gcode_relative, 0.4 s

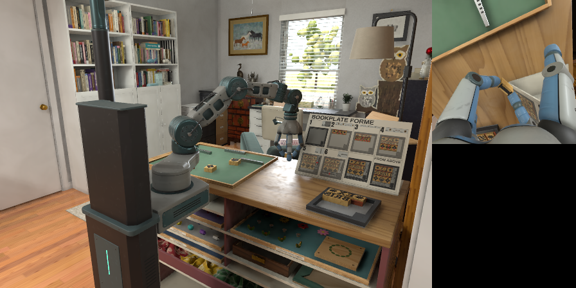R 624 -205 97, -2 -1 -100, 42 -91 0, 30, tips 0 -24 158, 108 0 151, 0 25 158, -104 0 152. Base. Camera -655 -725 500, 78 57 -26, 59 -81 -1

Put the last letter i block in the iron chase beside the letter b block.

G91 G1 X-70.7 Y-104.2 Z-0.6 A0.0 B0.2 C34.6 S14.9
M100 (index) -4.4 0.0 2.1
